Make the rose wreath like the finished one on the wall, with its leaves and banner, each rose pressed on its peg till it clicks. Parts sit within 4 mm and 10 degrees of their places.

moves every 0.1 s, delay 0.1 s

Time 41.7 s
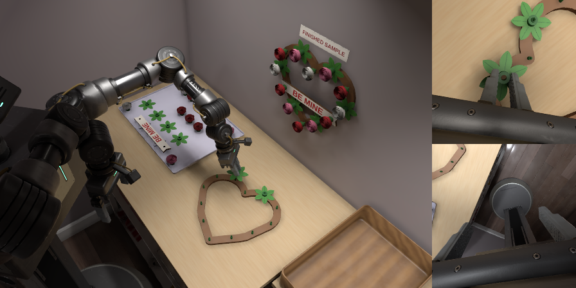C547 R432695387500600500478500402110e423615325 L517780476532594490471500404019e454685523

L531500448500511499500
L531499447500511499500
L530500447500511500500
L530500447500512500500
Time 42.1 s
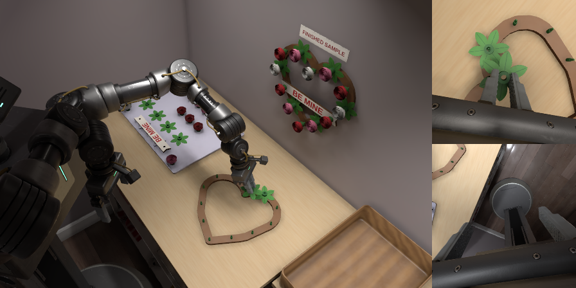C547 R432695387500600500478500402110e423615325 L530780455531594485456500410019e467686505

L530501449500511500500
L528504453500510499500e518506446
L523508460500508499500
L516511472500506499500
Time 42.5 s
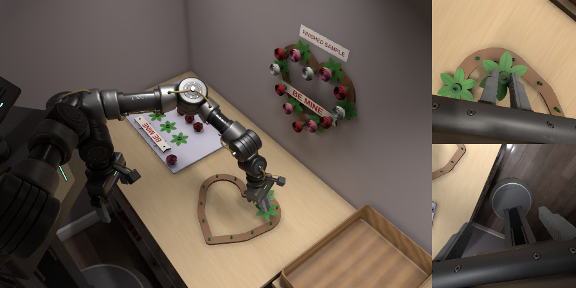C547 R432695387500600500478500402110e423615325 L541782435528594481443500418019e476688483

L509512483500504500500
L504508494
hold
L500500501
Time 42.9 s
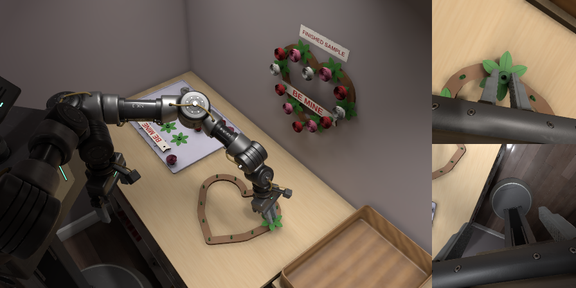C547 R432695387500600500478500402110e423615325 L545786428527594480439500421019e478692471

hold
hold
L500503500
L499506501
L499508500
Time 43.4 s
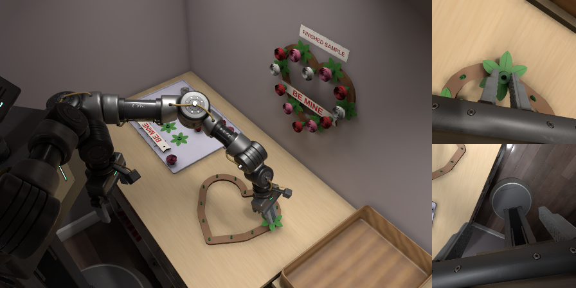C547 R432695387500600500478500402110e423615325 L545786428527594480439500420019e478693471

L500509500
L500509499
L500507500
L500503500
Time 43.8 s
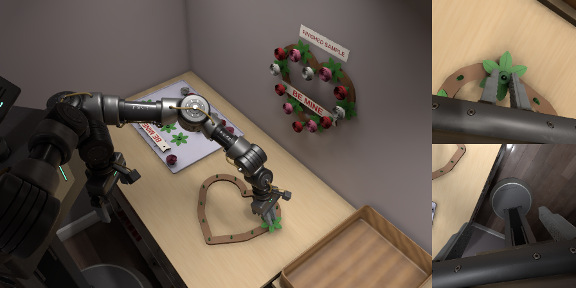C547 R432695387500600500478500402110e423615325 L545790428527594480439500420019e478695470

hold
hold
L499505500
L500509500500500500513
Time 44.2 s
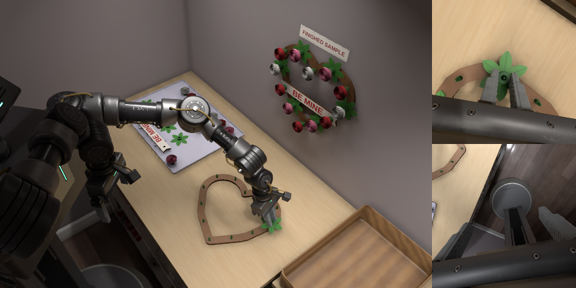C547 R432695387500600500478500402110e423615325 L545791428527594480439500420019e478696470

L500508500
hold
hold
L499497500
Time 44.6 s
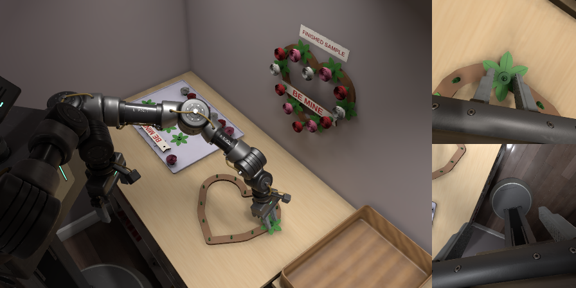C547 R432695387500600500478500402110e423615325 L545793428527594480439500421031e477698469

L499485503
L497472509500499500500
L491469525500497501500e497473534
L483476542501495502503e492475545
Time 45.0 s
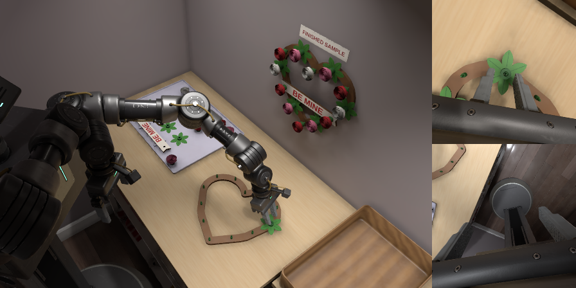C547 R432695387500600500478500402110e423615325 L544786431527594480440500420032e477694473

L479486553501494502500e489483550
L477493556501494502500e485489550
L476499556502494503500e482494546
L475500554502493503500e479495544
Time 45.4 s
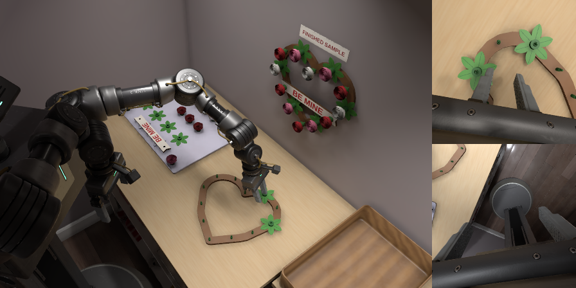C547 R432695387500600500478500402110e423615324 L535781452526595484447500415035e473686492

L474500553501493503500e479496542
L472500555501493503500e475495542
L471500555501494503500e473495540
L470500553501494502500e472496539
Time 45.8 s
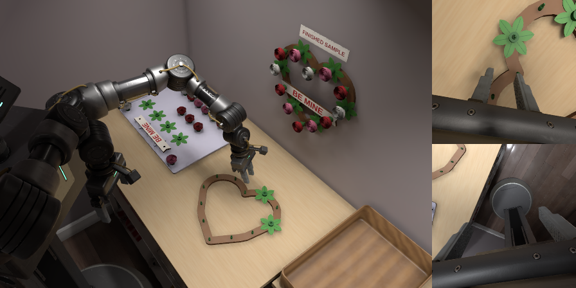C547 R432695387500600500478500402110e423615324 L525781474524596488456500410035e464684510

L470500552501494502500e469497537
L468500552501494503500e469497535
L467500551501494503500
L467500550501494503500
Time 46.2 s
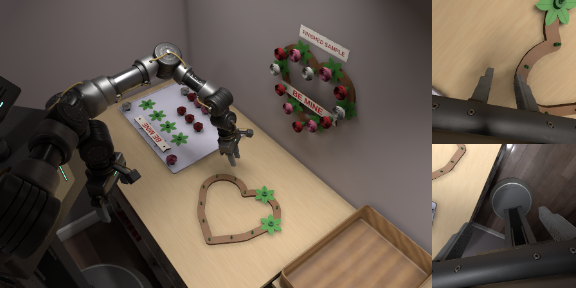C547 R432695387500600500478500402110e423615325 L512781496522597491463500407035e452683526

L465500550501493503500
L465500550501493503500
L464500549501494503500
L463500547501494503500
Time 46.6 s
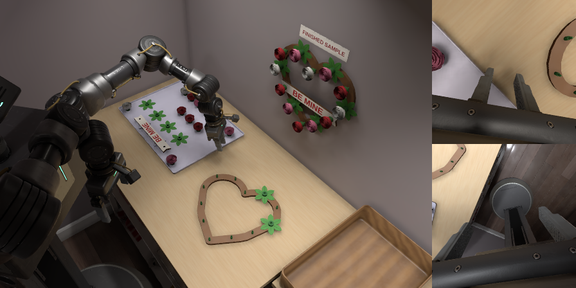C547 R432695387500600500478500402110e423615324 L498781516519598494472500404035e437683538

L462500547501493502500
L462500546501493502500
L460500546501494503500
L460500544501494503500
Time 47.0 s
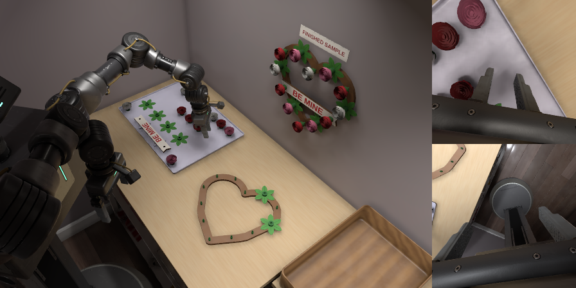C547 R432695387500600500478500402110e423615324 L483781535516599497481500402035e420684546

L458500545501494503500
L458500543500494503500
L458500542500493503500e464507506
L457500541501493503500e464508505
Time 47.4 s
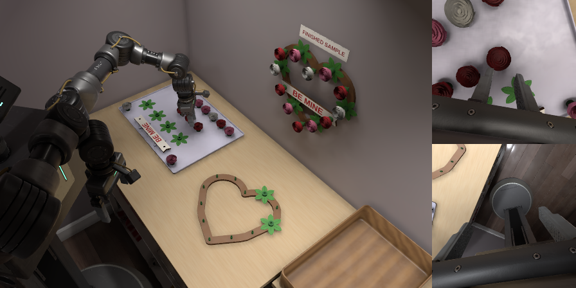C547 R432695387500600500478500402110e423615324 L466781554512599498489500401035e405685551

L455500541501493503500e466507504
L455500540500494503500e469505502
L454500539500494503500e471503501
L454500538500494503500
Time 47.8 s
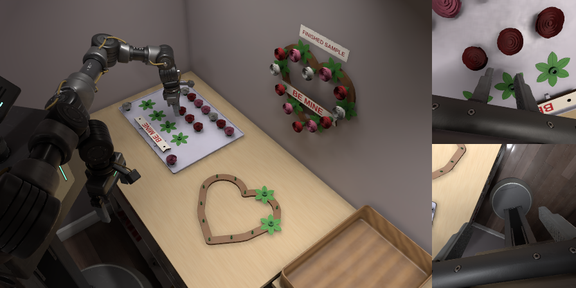C547 R432695387500600500478500402110e423615324 L448781571508600499499499400035e390688553

L452500538500493503500
L453500536501493503500
L451500536501493503500
L452500534500493503500
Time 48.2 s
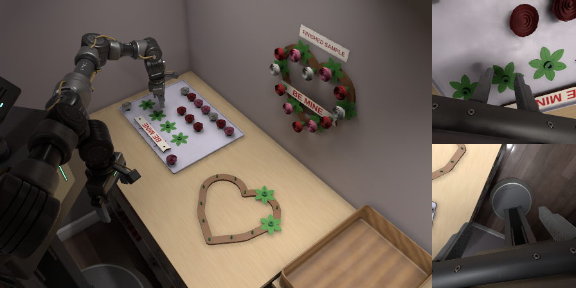C547 R432695387500600500478500402110e423615324 L429781586504600500508500400035e381688553

L454502531500493503500e492501500
L460504527500495503500
L471507519500496502500
L481508512
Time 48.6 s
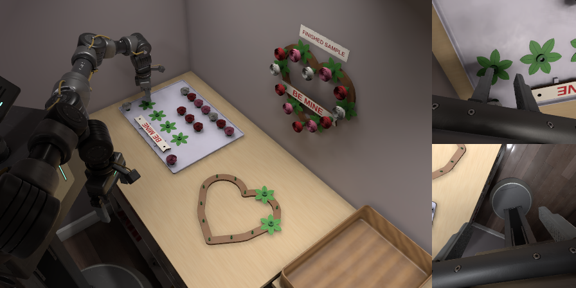C547 R432695387500600500478500402110e423615324 L411782598501600500516500401035e378688553

L492505506
L497501502
hold
hold
hold
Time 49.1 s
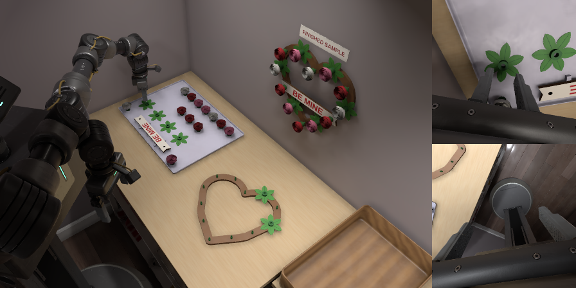C547 R432695387500600500478500402110e423615325 L408784600500600500518500402035e378688553

L500500500500503500500
L501501500500507500500
L501503501500511500500
L501506501500512500500
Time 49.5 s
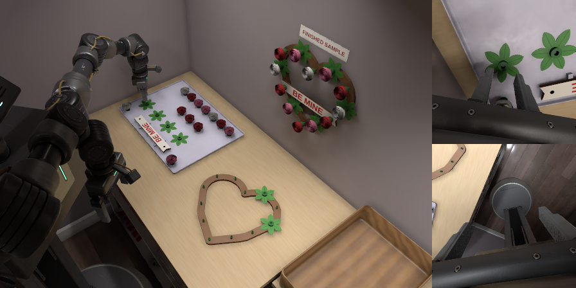C547 R432695387500600500478500402110e423615325 L408785600500600500511500401035e379688553

L500516501500509500500
L500525500
L500524500
L500516500
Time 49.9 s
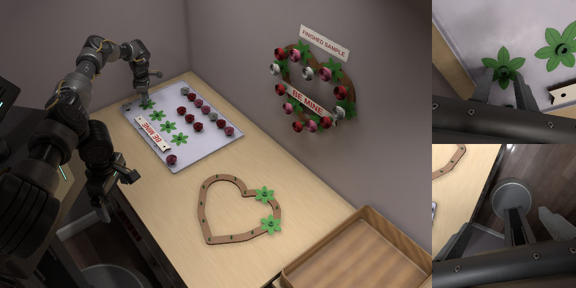C547 R432695387500600500478500402110e423615325 L408792601500600500501500400035e382690553

L499508500
hold
hold
hold
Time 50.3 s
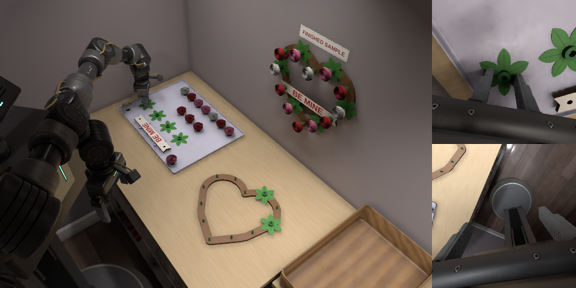C547 R432695387500600500478500402110e423615325 L408795601500600500501500400035e384693553

L500500500500501500465
hold
hold
hold
hold
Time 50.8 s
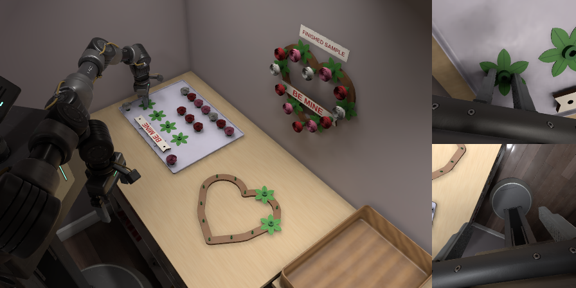C547 R432695387500600500478500402110e423615325 L408795601500600500500500400019e384693553

hold
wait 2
L500486499
L502472497500499500500
L511467486
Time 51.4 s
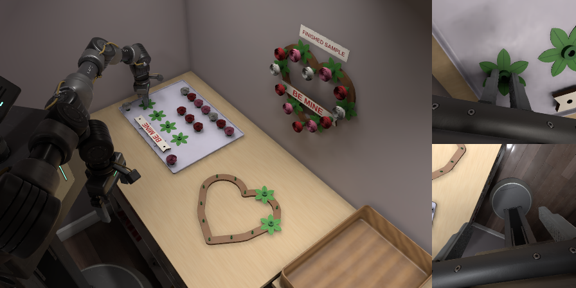C547 R432695387500600500478500402110e423615325 L408794601500600500500500400018e383692553

L523471473500499500500
L532479463500498500500e487495500
L536489459e495503500
L539496457500498500500e505502501
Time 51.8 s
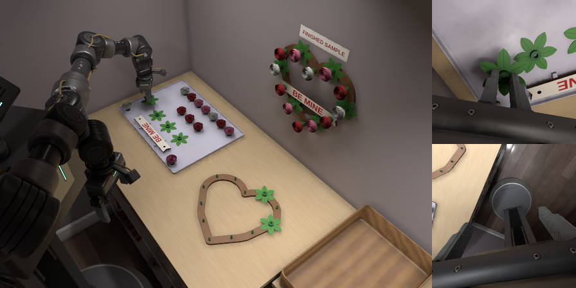C547 R432695387500600500478500402110e423615325 L416782592500600500502500400018e377686553

L539499457500498500500e514496502
L538500456499498500500
L537500456499498500500
L539500456499498500500
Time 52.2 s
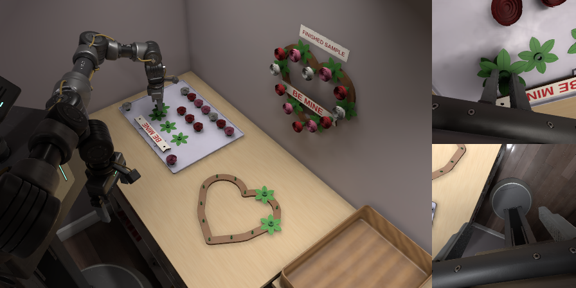C547 R432695387500600500478500402110e423615325 L431781575500600501505501400018e380686553

L538500457500498500500
L538500457500498500500
L537500457499498500500
L538500456499498500500
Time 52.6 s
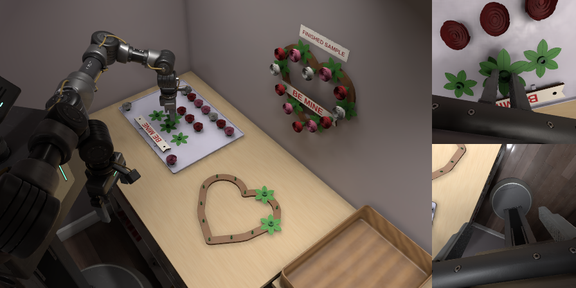C547 R432695387500600500478500402110e423615325 L447781557500600501508501400018e392686553

L538500456500498500500
L538499457500498500500
L538499457500498500500
L539500457499498500500
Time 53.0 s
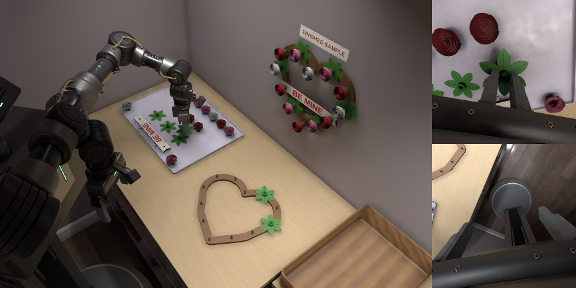C547 R432695387500600500478500402110e423615325 L462781539500600500511500401018e409685550

L539500457e547496482
L538499458500498499500e547495480
L538499456500498499500
L538500456500498500500
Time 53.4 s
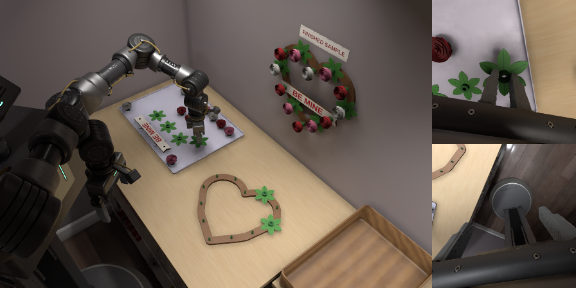C547 R432695387500600500478500402110e423615325 L478781522500600500514500401018e428684543

L538500457500498500500
L538499458500498500500
L538500457500498500500
L537501457500498500500
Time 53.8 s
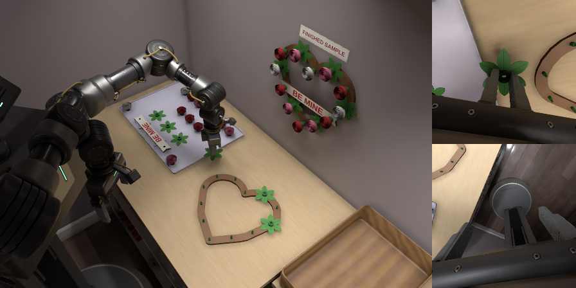C547 R432695387500600500478500402110e423615325 L493781504500600500517500401018e446684530

L537502458500498499500e537500460
L533505462500498499500e533502461
L529507468
L519511477500499500500
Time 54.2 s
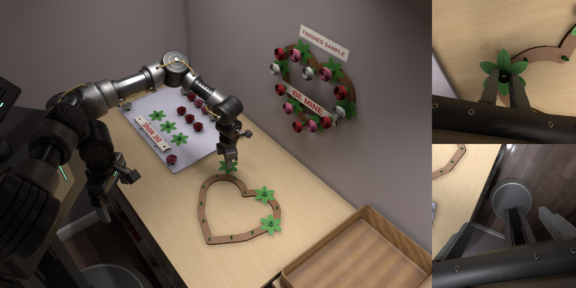C547 R432695387500600500478500402110e423615325 L508782487500600500520500402018e461685514

L511512487
L504508495
hold
hold
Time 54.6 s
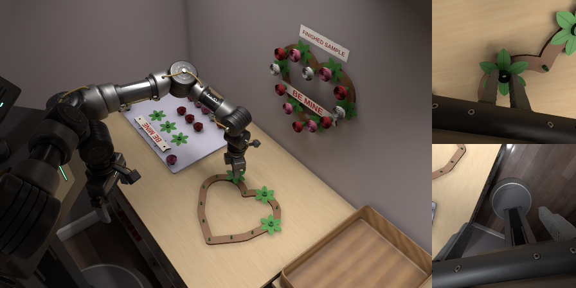C547 R432695387500600500478500402110e423615325 L514787480500600500521500402018e466688506

hold
hold
L500503500
L499506500
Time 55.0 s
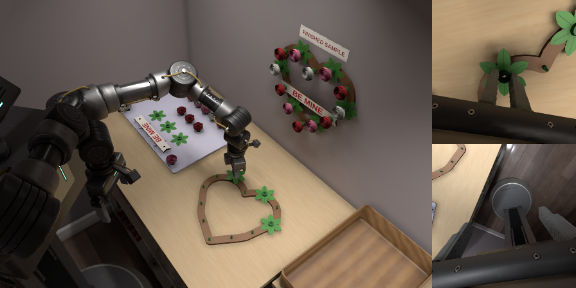C547 R432695387500600500478500402110e423615325 L514787480500600500521500402018e466688506

L499508500
L500509500
L500508500
L500506500
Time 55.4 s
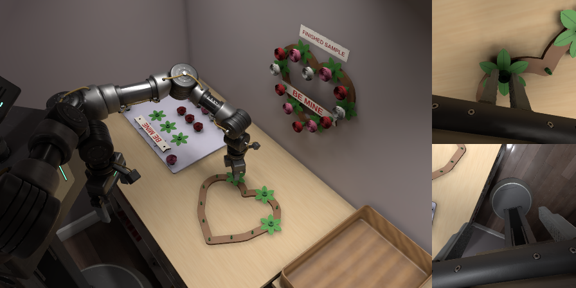C547 R432695387500600500478500402110e423615325 L513790480500600500521500402018e467690505

L500504500
hold
hold
hold
L499504500
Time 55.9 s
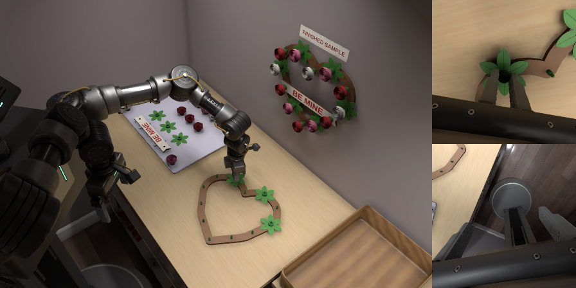C547 R432695387500600500478500402110e423615325 L513792480500600500521500402018e467691505

L499508500500500500514
L500507500
hold
hold
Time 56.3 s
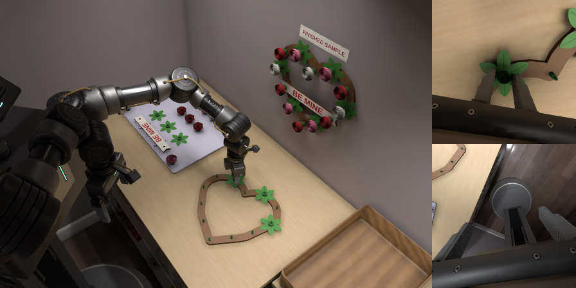C547 R432695387500600500478500402110e423615325 L513794481500600500521500402032e467693504

L499497500
L498485501
L494473505500500501500
L481469517499502504500
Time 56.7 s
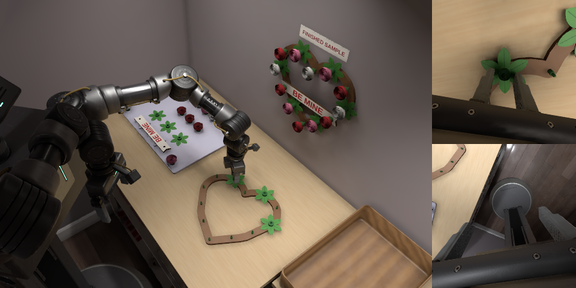C547 R432695387500600500478500402110e423615325 L513790481500600500521500402032e466692505

L467474530498503507500e481480531
L458484539498504508500
L456493541499504507500
L455498542499504506500
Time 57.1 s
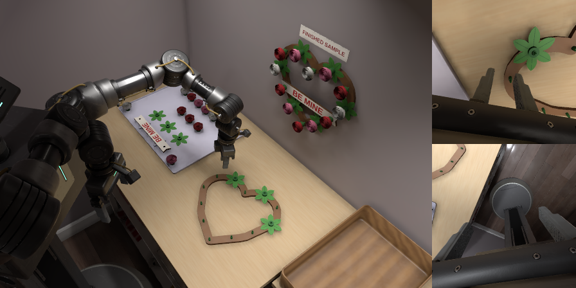C547 R432695387500600500478500402110e423615324 L500781493491600498516500401032e459684517

L457499541500504504500
L456500541500504502500
L457500541500504501500
L457500542500504499500
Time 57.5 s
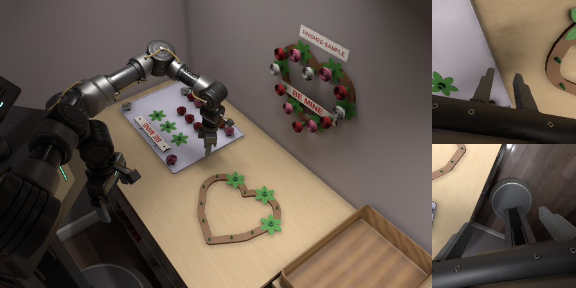C547 R432695387500600500478500402110e423615324 L482781510487599499511500401032e445684532

L458500541500504498500
L457500542500504496500
L459501541501504495500
L463502537501504494500
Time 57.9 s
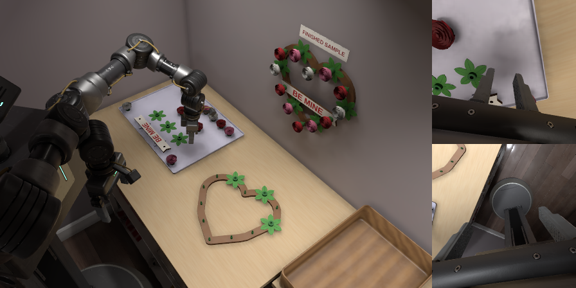C547 R432695387500600500478500402110e423615324 L465781527491600499505500400032e424684545

L468504532501503494500
L477506523500502495500
L486508515500501496500e474504504
L494505507e487505502
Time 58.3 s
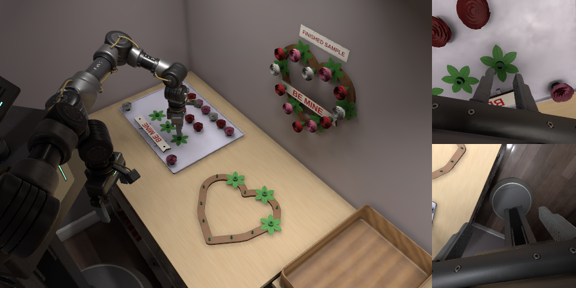C547 R432695387500600500478500402110e423615324 L453783539499600500501500400032e404685551

hold
hold
hold
L500508500
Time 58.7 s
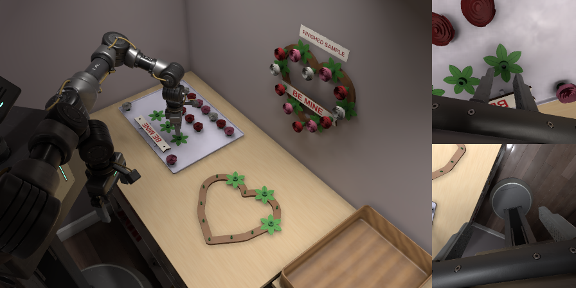C547 R432695387500600500478500402110e423615324 L453784540500600500501500400032e400686552

L500517501
L500522501
L501521500
L500517499
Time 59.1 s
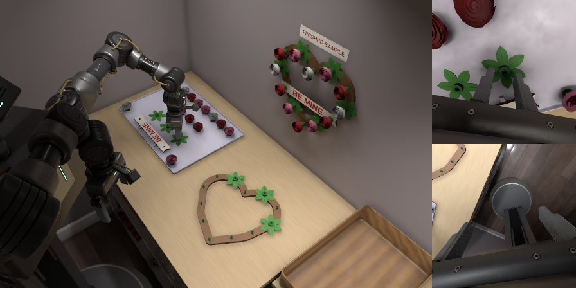C547 R432695387500600500478500402110e423615325 L453791541500600500501500400032e403686551

L500511499
L500505500
L500502500
hold
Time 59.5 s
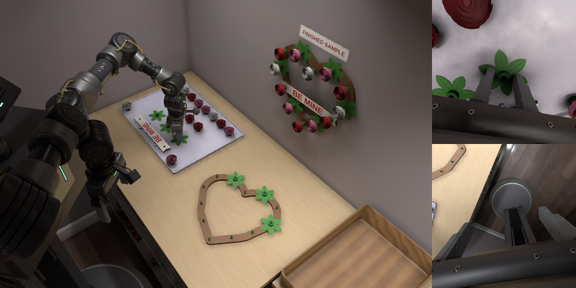C547 R432695387500600500478500402110e423615325 L453795541500600500501500400032e406687551

hold
L499500500500501500468
hold
hold
hold
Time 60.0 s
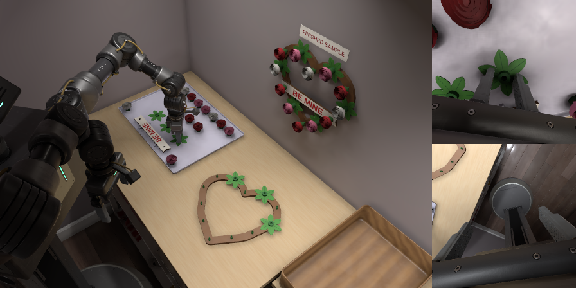C547 R432695387500600500478500402110e423615324 L453795540500600500500500400032e406687551

hold
hold
hold
hold
hold
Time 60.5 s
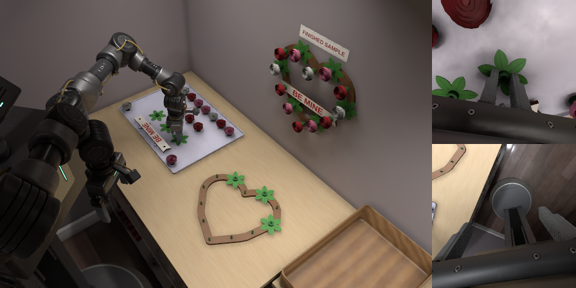C547 R432695387500600500478500402110e423615325 L453795541500600500500500400019e406687551

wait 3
L500485500
L502471497
L511466485500503500500
L522471471500508500500
